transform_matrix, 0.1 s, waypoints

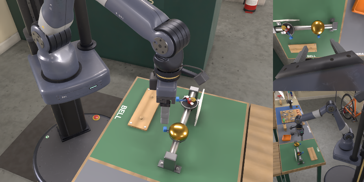R 548 196 1012, 0 1 -100, 80 -60 0, 80. Base. Camera 951 -97 1537, -65 33 -68, 47 88 -3
matrix: 0.597 0.802 0.004 0.548 0.802 -0.597 0.007 0.196 0.008 -0.001 -1.000 1.012; gripper: 0.080
base: 0.000 0.000 0.000

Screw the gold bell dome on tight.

matrix: 0.595 0.803 0.004 0.527 0.803 -0.595 0.006 0.178 0.007 -0.001 -1.000 1.020
